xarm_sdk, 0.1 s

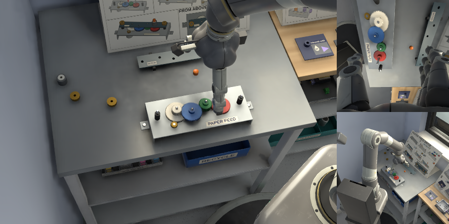R 473 -71 118, 4 -2 -100, 84 -53 5, 152, tips 0 -92 176, 30 91 178, 0 90 178, -30 91 178. Base. Camera 144 446 1004, 32 -37 -87, -71 -70 4
arm.set_servo_cartesian([473.3, -71.2, 118.1, 177.4, -0.1, 57.8])
arm.set_gripper_position(850)
arm.move_thumb(0.0, -91.5, 176.3)
arm.move_index(30.3, 90.9, 177.9)
arm.move_middle(0.0, 90.3, 178.2)
arm.move_ring(-30.3, 90.7, 178.1)
base.move(0.0, 0.0, 0.0)

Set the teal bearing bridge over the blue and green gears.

arm.set_servo_cartesian([477.7, -72.6, 117.5, 177.4, -0.1, 57.8])
arm.set_gripper_position(761)
arm.move_thumb(0.0, -79.9, 175.5)
arm.move_index(30.3, 77.9, 178.0)
arm.move_middle(0.0, 78.3, 178.4)
arm.move_ring(-30.3, 78.7, 178.2)
